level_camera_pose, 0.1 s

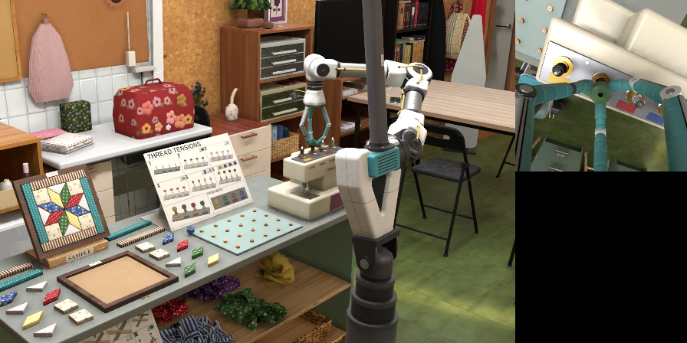R 217 675 2351, 0 100 0, 77 0 64, 21, tips 0 -17 198, 14 9 198, -15 8 199. Base. Camera 1717, 0 32 95, 100 -1 0
R554669838500600500577500564021t500500500i500500500m500500500 B500500500

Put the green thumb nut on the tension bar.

R554669838500600500590500544006t500513496i482489493m518491494
